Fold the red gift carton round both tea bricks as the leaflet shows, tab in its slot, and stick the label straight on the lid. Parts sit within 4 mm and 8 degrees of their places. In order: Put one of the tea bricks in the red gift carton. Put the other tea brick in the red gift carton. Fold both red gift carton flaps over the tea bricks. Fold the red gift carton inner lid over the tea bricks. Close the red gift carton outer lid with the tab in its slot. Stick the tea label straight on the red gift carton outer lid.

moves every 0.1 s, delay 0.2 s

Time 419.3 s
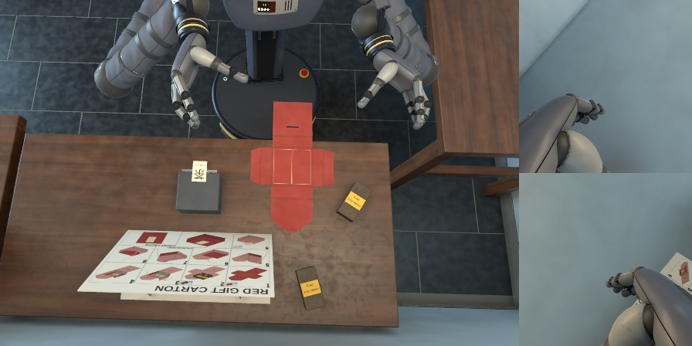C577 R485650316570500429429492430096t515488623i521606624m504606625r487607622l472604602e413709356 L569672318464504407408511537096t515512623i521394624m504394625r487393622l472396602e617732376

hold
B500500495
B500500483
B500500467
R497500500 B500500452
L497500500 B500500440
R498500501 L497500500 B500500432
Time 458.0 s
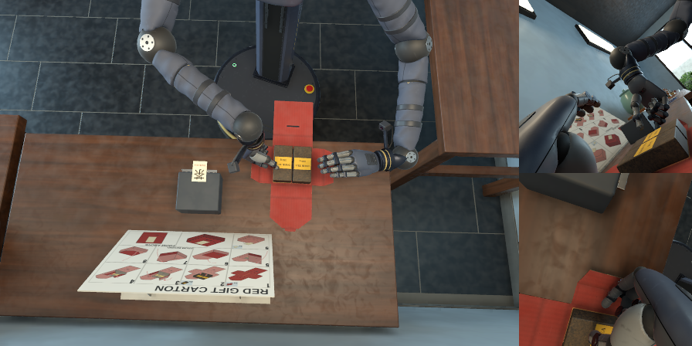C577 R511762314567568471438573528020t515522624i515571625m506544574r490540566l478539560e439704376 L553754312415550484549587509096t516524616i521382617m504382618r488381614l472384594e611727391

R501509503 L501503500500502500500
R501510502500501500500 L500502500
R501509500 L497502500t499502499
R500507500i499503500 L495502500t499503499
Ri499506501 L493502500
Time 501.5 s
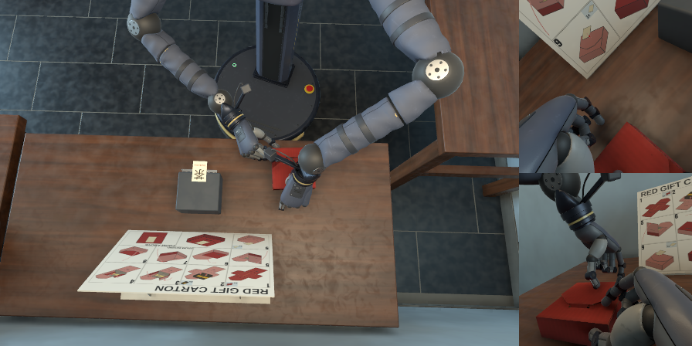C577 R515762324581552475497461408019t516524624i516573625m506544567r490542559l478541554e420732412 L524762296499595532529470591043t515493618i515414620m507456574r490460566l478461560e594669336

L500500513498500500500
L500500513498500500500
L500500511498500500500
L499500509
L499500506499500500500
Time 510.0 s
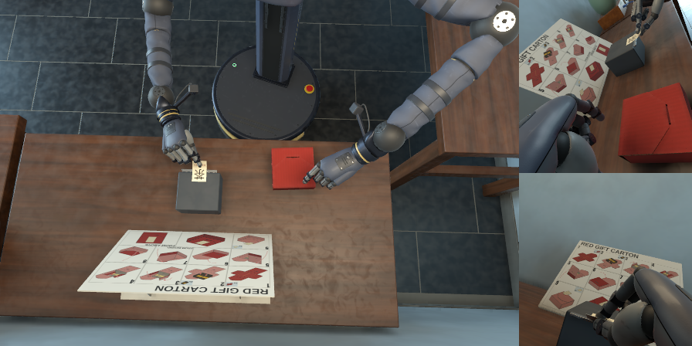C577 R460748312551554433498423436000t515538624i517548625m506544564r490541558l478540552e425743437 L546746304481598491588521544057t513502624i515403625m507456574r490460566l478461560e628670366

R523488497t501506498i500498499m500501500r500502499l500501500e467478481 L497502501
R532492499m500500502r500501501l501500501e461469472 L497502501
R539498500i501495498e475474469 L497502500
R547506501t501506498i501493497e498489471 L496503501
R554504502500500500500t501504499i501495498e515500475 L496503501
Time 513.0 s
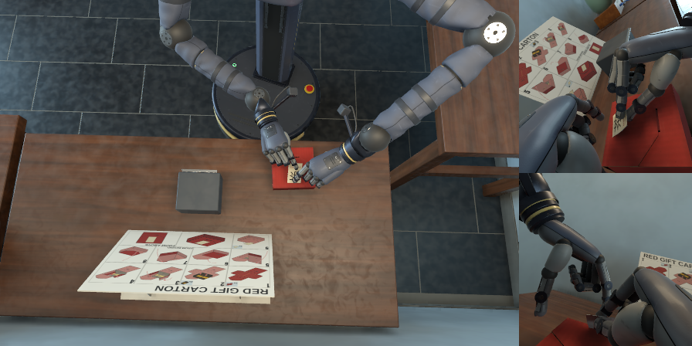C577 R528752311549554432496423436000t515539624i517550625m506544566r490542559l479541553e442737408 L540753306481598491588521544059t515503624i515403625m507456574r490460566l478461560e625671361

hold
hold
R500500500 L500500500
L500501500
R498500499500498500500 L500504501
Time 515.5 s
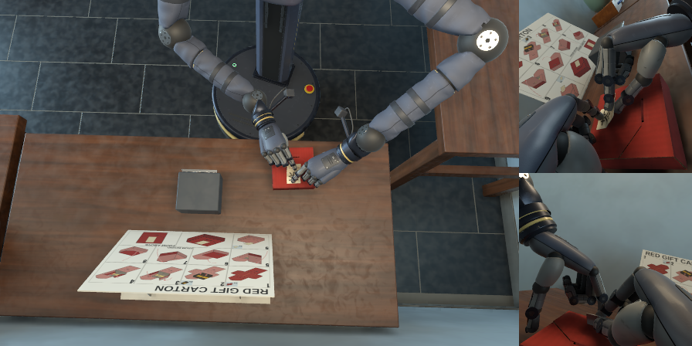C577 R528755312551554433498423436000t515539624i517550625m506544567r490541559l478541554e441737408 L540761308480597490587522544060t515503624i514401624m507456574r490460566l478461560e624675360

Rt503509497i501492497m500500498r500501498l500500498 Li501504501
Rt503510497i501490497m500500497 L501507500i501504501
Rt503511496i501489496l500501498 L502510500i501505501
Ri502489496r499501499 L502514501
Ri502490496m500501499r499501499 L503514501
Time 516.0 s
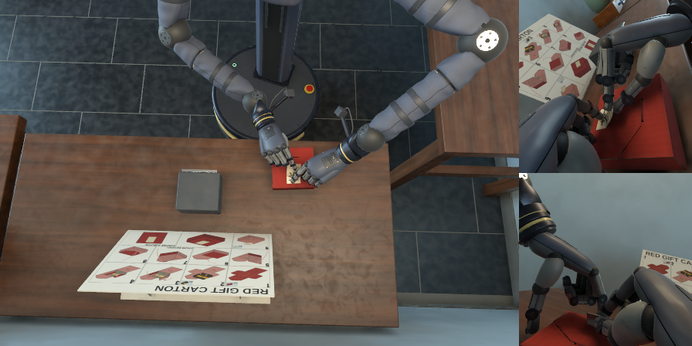C577 R528755312551554433498423436000t515539624i517550625m506544564r490542557l478541552e441737408 L540761308480597489587523544060t515503624i514401625m507456574r490460566l478461560e624676361

Li502506502
Li502508502
Li502509502
Rt502508497i501492497 L502513500i502509502
R500499499t501503499i500497499 L502513500503500496500i502510502
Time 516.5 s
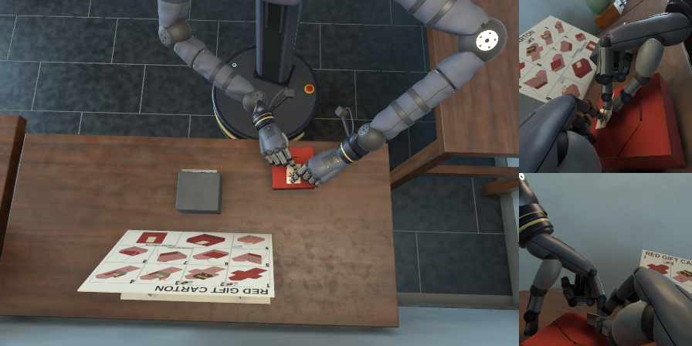C577 R528755312551554433498423436000t515540624i517550625m506545563r490543556l478542551e441737408 L540762308478597488587525543060t515503624i514400625m507456574r490460566l478461560e625677362

R500498499t500499500i500501500
R500498499t500498500i500502500 Li502511503
R500498499t501497500i500504500
R500498498t501496500i499505500 Li503512503
Rt502494500i499509500m500498504r500498503l501498502
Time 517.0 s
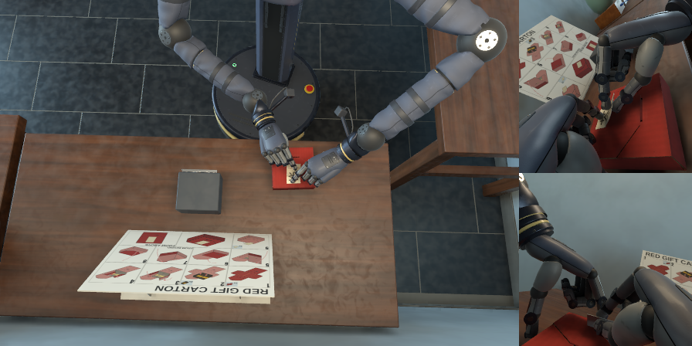C577 R528754312551554433498423436000t514537624i517551625m506545563r490543556l478542551e441737408 L540762308478597488586525544060t515503624i514400625m507456574r490460566l478461560e624677361

R499500502t502493500m500499504r500499503l500499503 Li503512502
R499500506t503494500i499506500m500500505r500498507l501498505 Li502513502
R499500509m500500503l500499503 Li502513502
R499499511m500498505r500500504
R499498514t505500499m500498504r500500502l500500502 Li501513502
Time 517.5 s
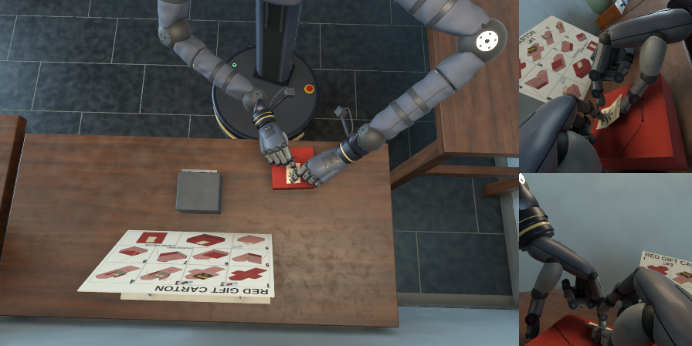C577 R528754312551554433498423436010t512527624i516561625m506544568r490541562l478540555e441738409 L539762308478597488586525544059t515503624i516402625m507456574r490460566l478461560e624677361

R498496517t506501499m500499504r500500502
R494490522t508502499e482502511 Li499513501
R488484526t508502500m500501502l501500502e475500512 Li496513501
R484485520t504502500
R487488514t501502500
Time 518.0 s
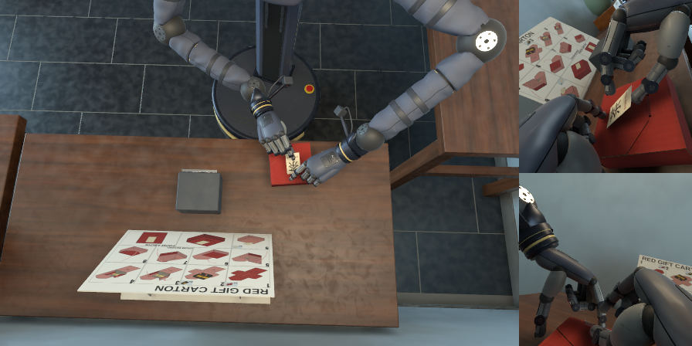C577 R525750321551554433498423436009t518528624i516562625m507542573r490541565l478540558e436739413 L539762309478597489587525543059t515503624i519402625m507456574r490460566l478461560e624677361

R493494506t499501500 Li497514501
Rt498501501
Rt497500501 Li497515502
Rt497500501 Li497515502
hold
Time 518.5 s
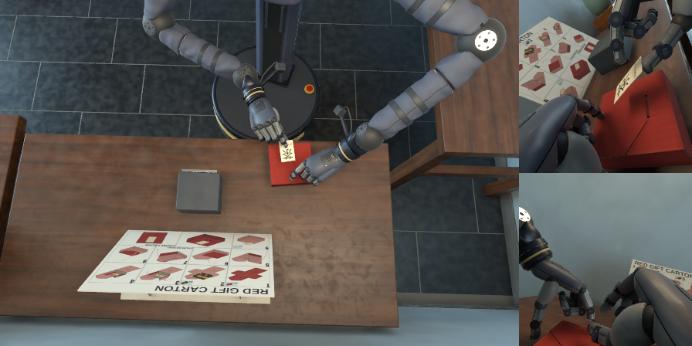C577 R521746327551554433498423436008t518530624i516562625m507543574r490541566l479539559e429739417 L539762309478597489587524543059t515503624i517402625m507456574r490460566l478461560e624677361

Rt498500500 Li497515502
R501502497
R501503496 Li497516502
R501503496
hold
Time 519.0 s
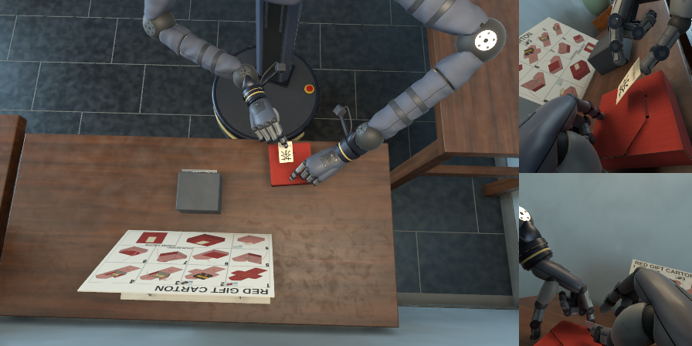C577 R521746327551554433498423436008t515530625i516562625m507543574r490541566l479539559e429739417 L538762309478597489587524543059t515503624i515402625m507456574r490460566l478461560e624677361

hold
Li499516502
hold
Rt500500499 L506513497i500517501
L506513499
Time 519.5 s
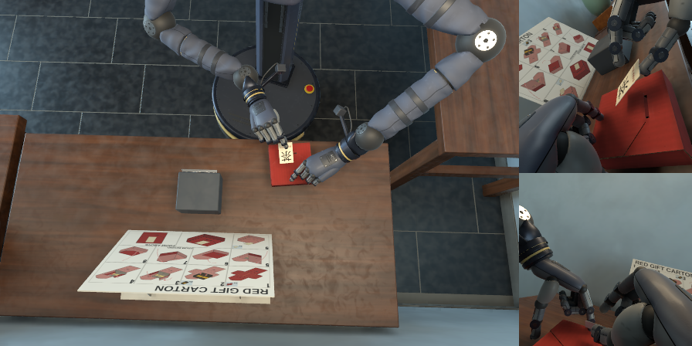C577 R521746326551554433498423436008t515530625i516562625m507543574r490541566l479539559e429739417 L538762309478597489587524543059t515503624i514402625m507456574r490460566l478461560e624677361

L505513502
L505513504
L505513505i502517502
L505513506
L505512506i504518503
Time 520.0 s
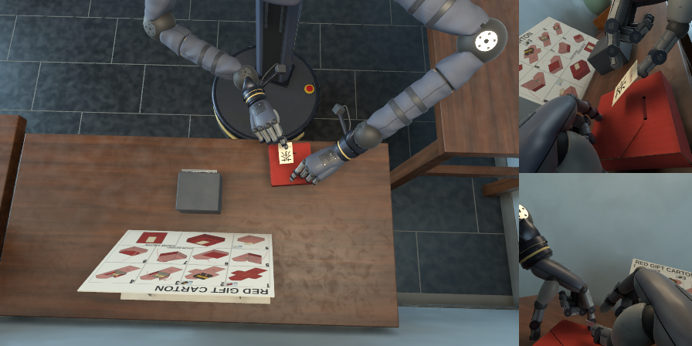C577 R521746326551554433498423436008t515530624i516562625m507543574r490541566l479539559e429739417 L538762310479597488587524543059t515503624i511402624m507456574r490460566l478461560e624676360

Rt500500501 Li505519503
hold
Li506521503
hold
Li507522503
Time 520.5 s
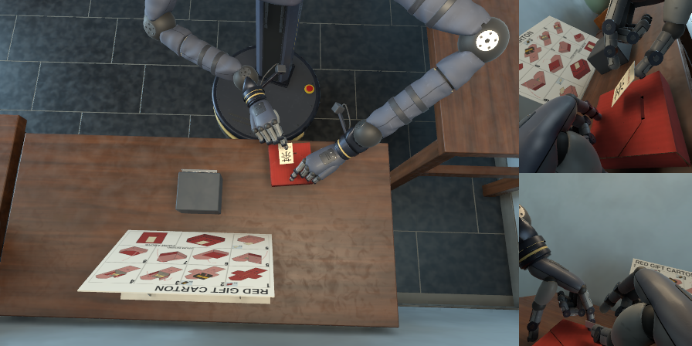C577 R521746326551554433498423436008t515530624i516562625m507543574r490541566l479539559e429739417 L538762310479597488586524544060t515503624i511400624m507456574r490460566l478461560e624675360

L504509503
L503505501i507523503
L502502499i506523503
L501499499
L501498499
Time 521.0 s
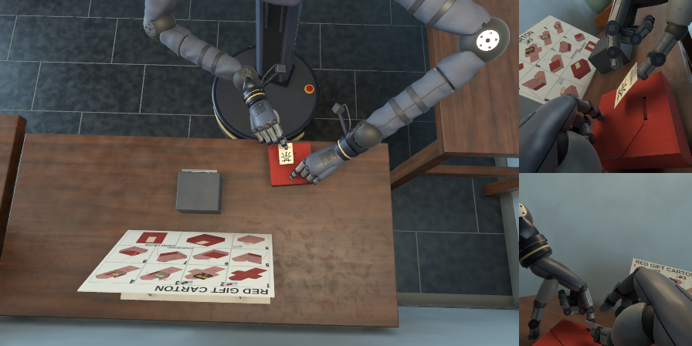C577 R521746326551554433498423436008t515530625i516562625m507543574r490541566l479539559e429739417 L538761310479597488586524544058t515503624i516405626m507456574r490460566l478461560e624674360

L501498500i502511501e497494496
L502500500i501505500e498495497
Rt500500499 L501501500i500498500e498496497
R500500500 L501501500i499495500
Li498492499
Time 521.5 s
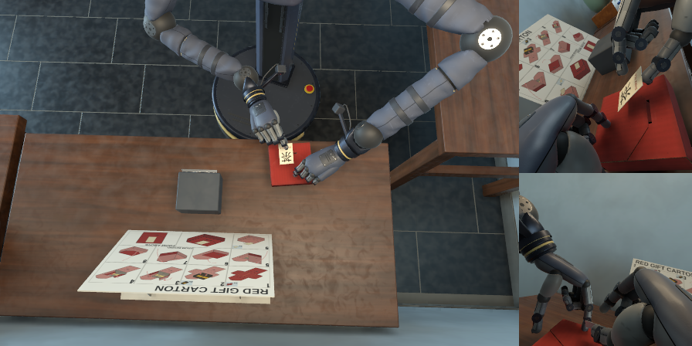C577 R521747326551554433498423436008t515530625i516562625m507543574r490541566l479539559e429738417 L538759309481598490587521544051t515503624i520419628m507456574r490460566l478461560e623672359

Li498491499
Li498491498
Li497492498
hold
R501501498t500499501 L500499500t500502500i498495499
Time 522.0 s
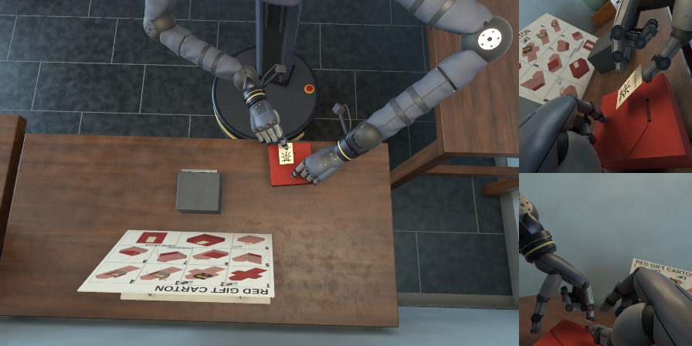C577 R521746326551554433498423436008t515530624i516562625m507543574r490541566l479539559e429739417 L539760309482598491587521544057t515503624i517407626m507456574r490460566l478461560e623671358

R504502491 L501497501500498500500
R507504485500501500500t500500501 L501494502500497500500i500498500
R508506484 L500492501500497500500
R508508485500501500500e508500497 L501493500500498500500e502496502
R507508485500501500500e513499490 L500493499e504502505
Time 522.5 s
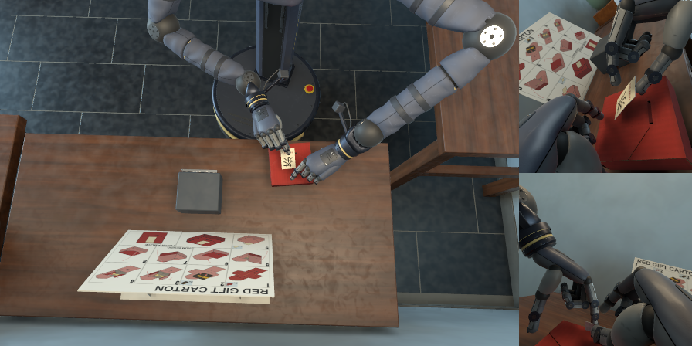C577 R523748321551554433498423436008t515529625i516562625m507543574r490541566l479539559e432739415 L539758310482598490586521546062t515505624i515401625m507456574r490460566l478461560e622668358

R506508488 L500495500
R503504494500501500500 L500497500
hold
R500500500t501500499
R500500500
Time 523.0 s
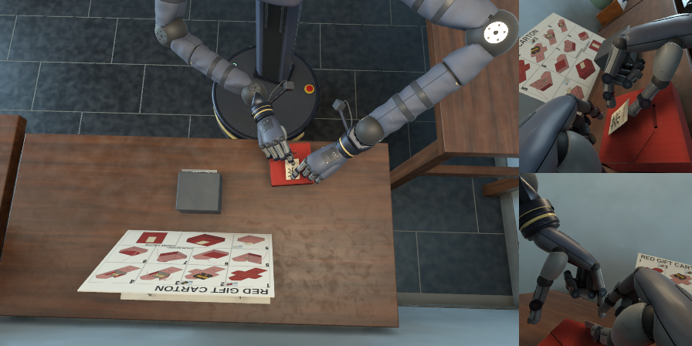C577 R526751316550554432497423436008t515530625i516562625m507543574r490541566l479539559e438738411 L539755309482598490586521547062t515505624i515401625m507456574r490460566l478461560e624667359

hold
hold
hold
R499502500t499500500 L499503503
R499505500 L499505505
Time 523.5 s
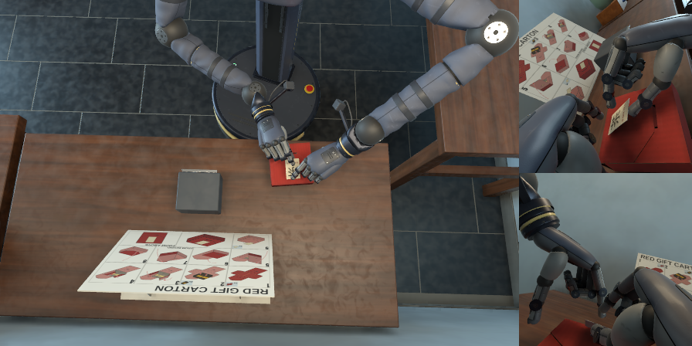C577 R526751316550554432497423436008t516530624i516562625m507543574r490541566l479539559e438738411 L539755309482598490586521547062t515505624i515401625m507456574r490460566l478461560e624667359

R500507500 L499506505
R500506500 L500506505
hold
L500501501
Rt500500501
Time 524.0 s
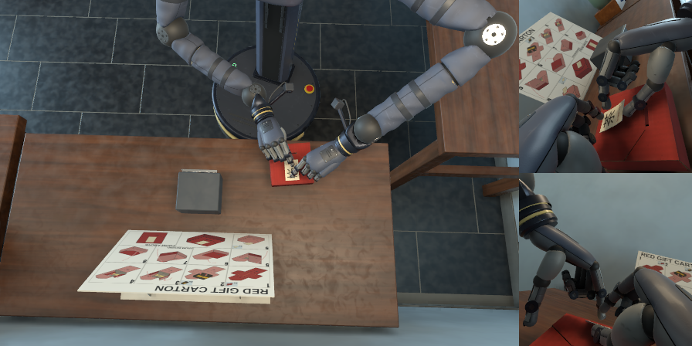C577 R526753316550554432497423436008t515530624i516562625m507543574r490541566l479539559e439739412 L539758311482598490586521547062t515505624i515401625m507456574r490460566l478461560e624669360

hold
hold
Rt500501500
R500500501
R499499503
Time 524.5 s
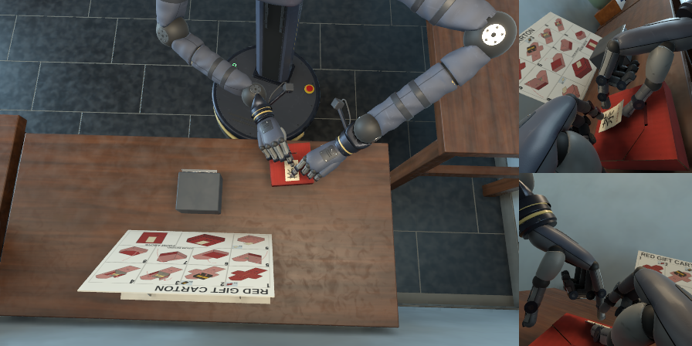C577 R526754316550554432497423436008t515530625i516562625m507543574r490541566l479539559e439739412 L539758312482598490586521547062t515505624i515401625m507456574r490460566l478461560e624670360

hold
hold
hold
L500503501
L501507501
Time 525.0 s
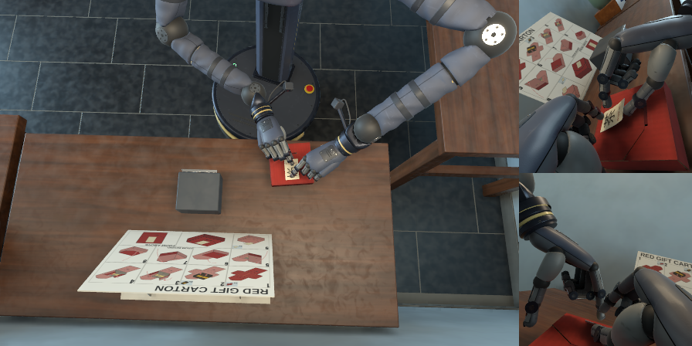C577 R526753316550554432497423436008t515530625i516562625m507543574r490541566l479539559e438739412 L539758312482598490586521547062t515505624i515401625m507456574r490460566l478461560e624670360

L501508501
L501508501
L501508501
R500500499t501499499 L501508501
Rt501499499 L502510501
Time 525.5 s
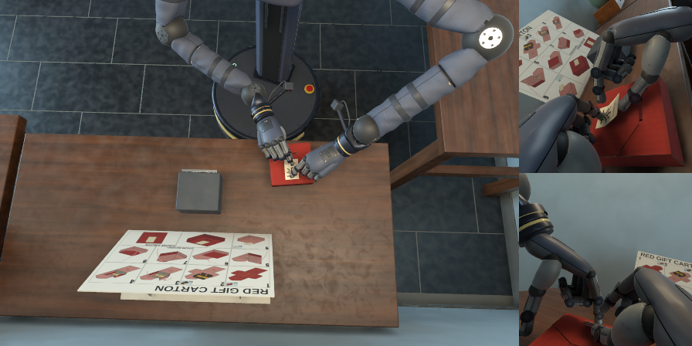C577 R526753316550554432497423436008t515530625i516562625m507543574r490541566l479539559e438739412 L539761312482598490586521547062t515505624i515400625m507456574r490460566l478461560e624671360

L502512501i501502501
hold
L501510500i501505502
Rt500502500 Li502507502
Rt500503500 Li502508503
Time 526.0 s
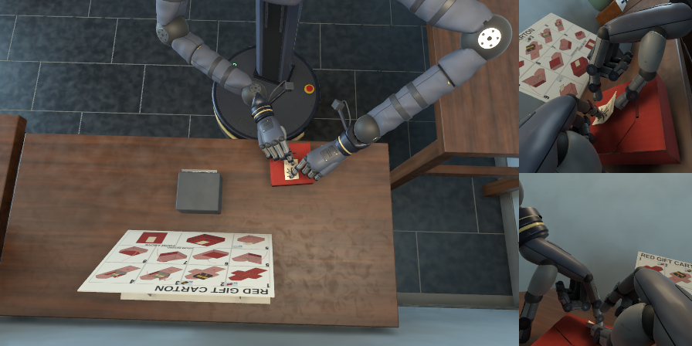C577 R526753316550554432497423436008t515529624i516562625m507543574r490541566l479539559e439739412 L539762313479597488585524547064t514505624i514396624m507456574r490460566l478461560e624673361

Li502509503
hold
R499501497 Li502510502
hold
R499501497 Li502510502
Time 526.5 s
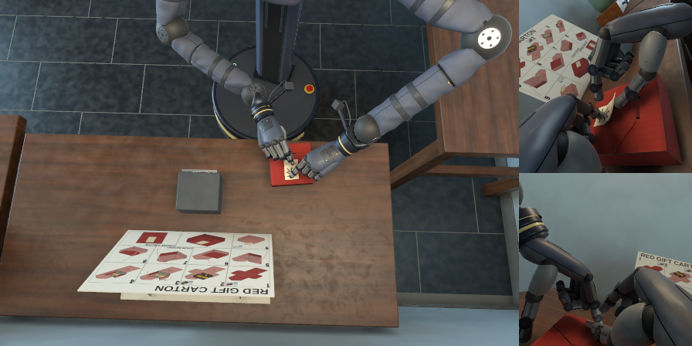C577 R526753316550554432497423436006t516532624i516562625m507543574r490541566l479539559e439739412 L539762312479597488585525547063t515505624i514398625m507456574r490460566l478461560e624674361

hold
Li502511502
hold
R500501499 Li503511503
R500501500 Li503512503
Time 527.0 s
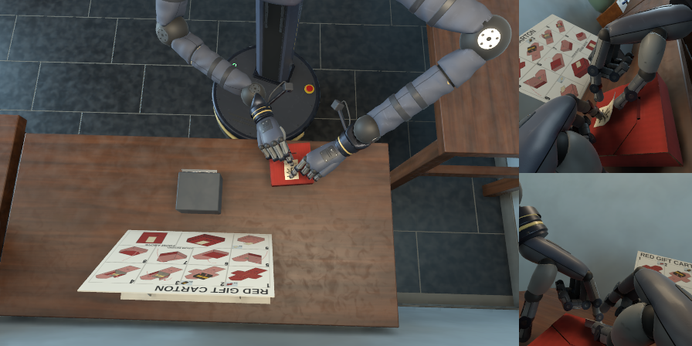C577 R526753316550554432497423436006t516532624i516562625m507543574r490541566l479539559e439739412 L539762312479597487585525547063t515505624i514399625m507456574r490460566l478461560e624674360

R500501501
R499501502
R499501502 Li502513503
R500501502
R500501501 Li502513503
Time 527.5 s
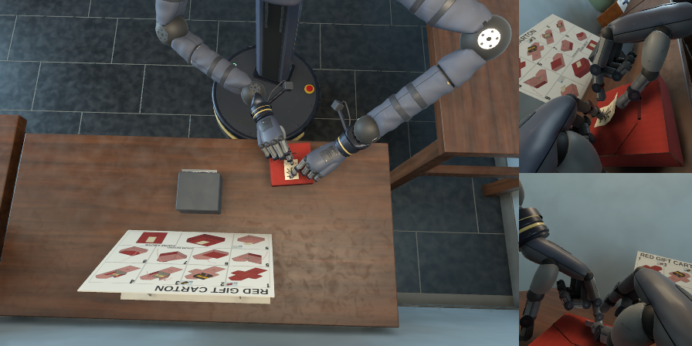C577 R525753317550554432497423436006t516532624i516562625m507543574r490541566l479539559e438739412 L539762312478597487585525547063t515505624i515399625m507456574r490460566l478461560e624674361

R500501502 Li502513503
Li502514503
R500500500
hold
hold
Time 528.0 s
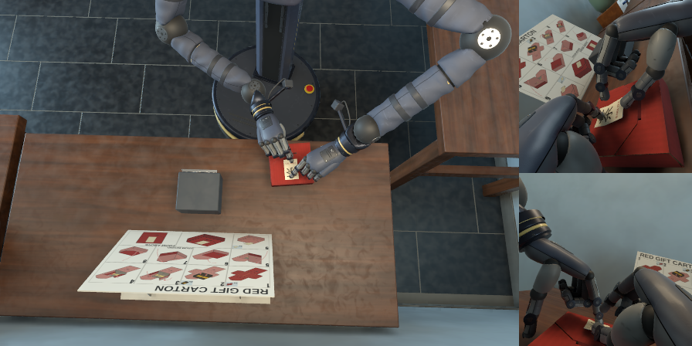C577 R525754318549554432497423436006t516532624i516562625m507543574r490541566l479539559e438740413 L539762312478597487585525547062t515505624i515400625m507456574r490460566l478461560e624674361

hold
R500501499 Li501514502
hold
hold
R501501499
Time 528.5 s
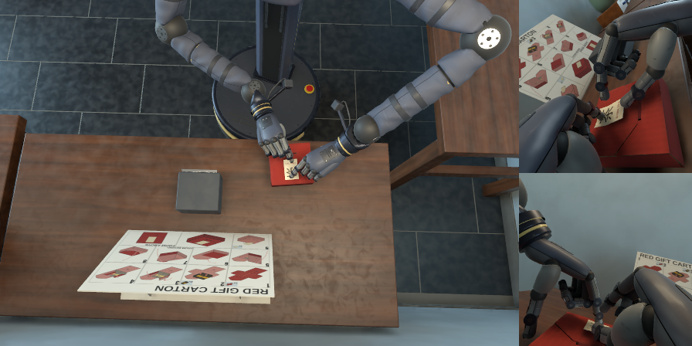C577 R525753318550554432497423436006t516532624i516562625m507543574r490541566l479539559e438740413 L539762312478597487585525547062t515505624i515400625m507456574r490460566l478461560e624674361

hold
Li502514502
hold
Lt500502500i502513503
L502507502i502512503
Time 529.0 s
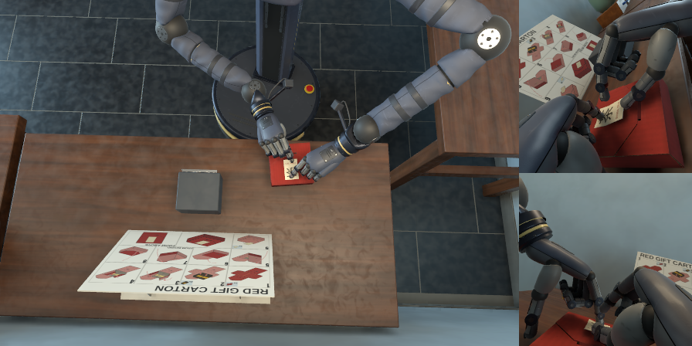C577 R526753319550554432497423436006t516532624i516562625m507543574r490541566l479539559e438740413 L539762312478597487585525547062t515505624i515400625m507456574r490460566l478461560e624674360

L502504501
L501501501i502512503
L500500501
L500500501i501509502
L501500501i501507502
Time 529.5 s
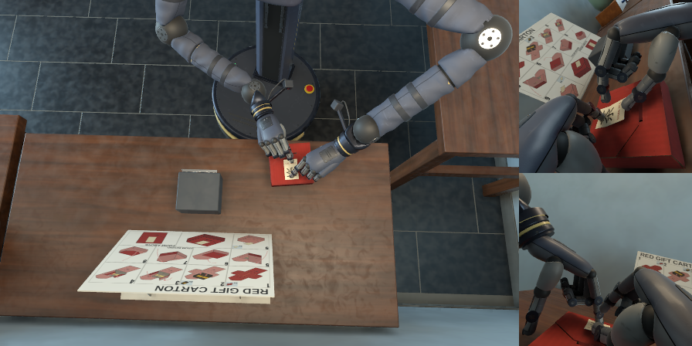C577 R526754318550554432497423436006t516532624i516562625m507543574r490541566l479539559e438740413 L539761312480597489585523547063t514507624i516402626m507456574r490460566l478461560e624673360

L502501500i501505501
L502502499i500503501
L502502498i499500500
L503503498i499498499
L503502498i499498499
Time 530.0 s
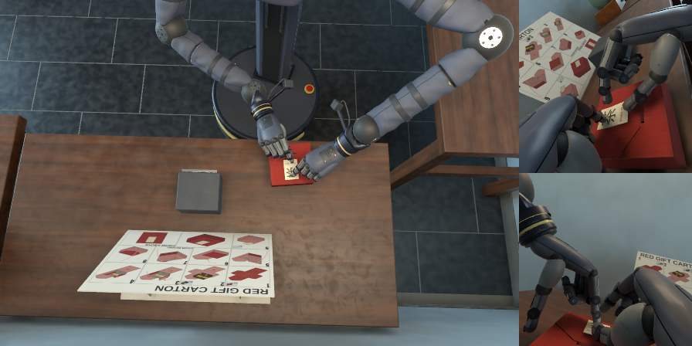C577 R526754318550554432497423436006t516532624i516562625m507543574r490541566l479539559e438740413 L539760312481598489585522547061t514507624i517407627m507456574r490460566l478461560e624672360

Li499497499
Li499495499
Li498494498
R500500501 Li498494498
R499499506 L500498500i499495498
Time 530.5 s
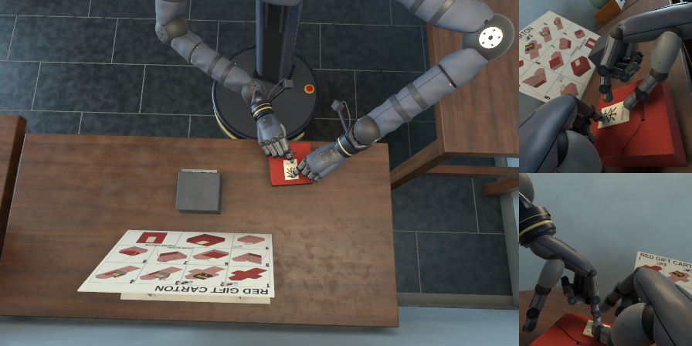C577 R526754318550554432497423436006t516532624i516562625m507543574r490541566l479539559e438740413 L539760311481598490586521547062t514507624i516404627m507456574r490460566l478461560e623670359

R498498513 L499495502i499495498
R497498521 L497495506
R496500526e488503515 L496496510i500497499
R496504527 L496499512
R497508523 L498502510
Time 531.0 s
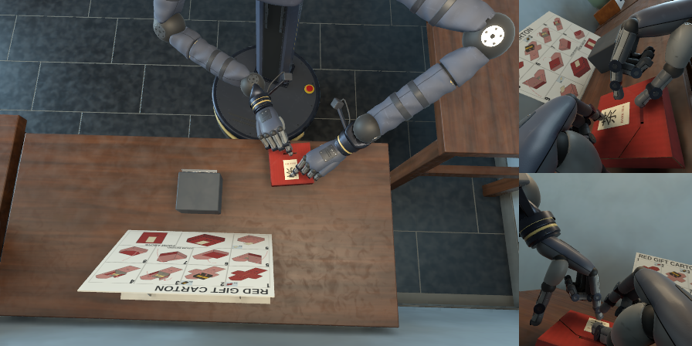C577 R525753323550555432497424436005t516532624i516562625m507543574r490541566l479539559e436741417 L539759312482598490586521547064t514507624i514402626m507456574r490460566l478461560e625671361

R498513516 L499506506
R499514509 L500508502
R500515502 L501508500
R500513498 L502507500
R500508496 L501503501i501497499
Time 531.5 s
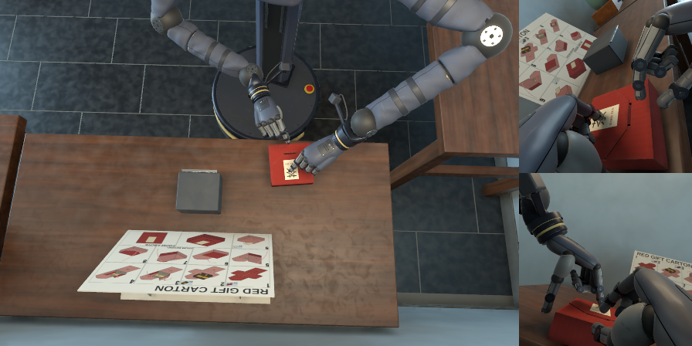C577 R524758334550554432497423436005t516532624i516562625m507543574r490541566l479539559e433743424 L538761316482598490586521547064t514507624i514401626m507456574r490460566l478461560e626675363

R500504494 L500499501
L499495502
R500500498 L498493504
L498494508
L499496512i500497499
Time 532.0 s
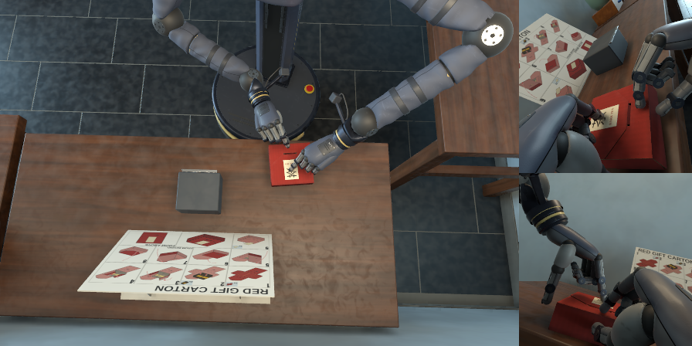C577 R524762332550554432497423436005t516532624i516562625m507543574r490541566l479539559e434743423 L538760317482598490586521547064t514507624i515402626m507456574r490460566l478461560e627675364

L499500510
L499503507
L500506504
L501507502
L501508500
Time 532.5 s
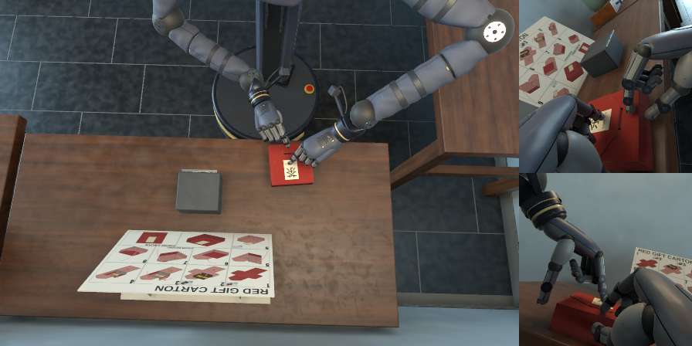C577 R524761332550554432497423436005t516532624i516562625m507543574r490541566l479539559e434743423 L537760322482598490586521547063t514507624i515402626m507456574r490460566l478461560e628676366

L501507500
L501503500i500497499
L500499500i500497499
L499494499
L499491499i500497499
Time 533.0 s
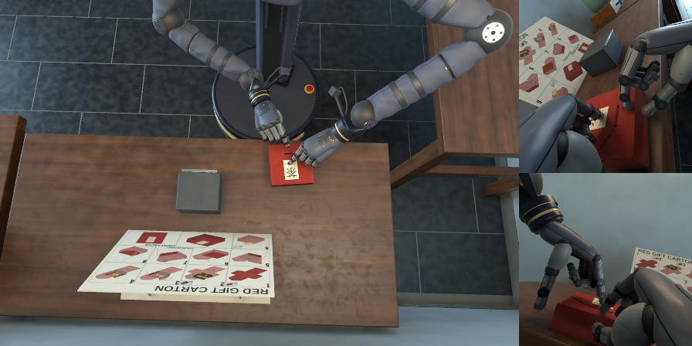C577 R524761332550554432497423436005t516532624i516562625m507543574r490541566l479539559e434743423 L538761322481598489585522547064t514507624i515400626m507456574r490460566l478461560e628677367

L499492499
Li500498499
hold
hold
hold
